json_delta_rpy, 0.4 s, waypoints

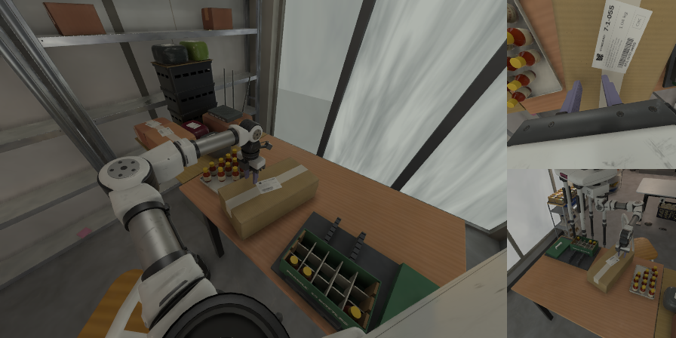R 732 -199 164, -1 0 -100, -89 -45 1, 37. Base. Head -21 41. Camera 249 -29 667, 70 -26 -66, -35 -94 0

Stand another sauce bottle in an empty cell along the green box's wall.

{"arm": {"position": {"x": 163.6, "y": 20.4, "z": -23.6}, "rotation": {"roll": 0.0, "pitch": -0.4, "yaw": 0.0}}, "base": {"forward": -0.2, "left": 0.1, "turn_left": 0.0}, "head": {"pan": 0.1, "tilt": 0.0}}
